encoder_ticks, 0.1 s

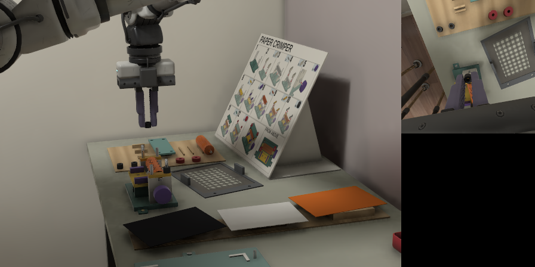R joints 0 105 -101 118 -81 74 19, 467 363 854, -1 0 -100, 99 11 -1, 13. Torso joints 604. Base. Camera 429 -958 1191, 10 96 -27, 99 -12 -3
2045,3245,904,3394,1130,2886,2268,13,604,0,0,2048

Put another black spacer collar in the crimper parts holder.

1946,3220,885,3282,1126,2892,2257,10,604,0,0,2048
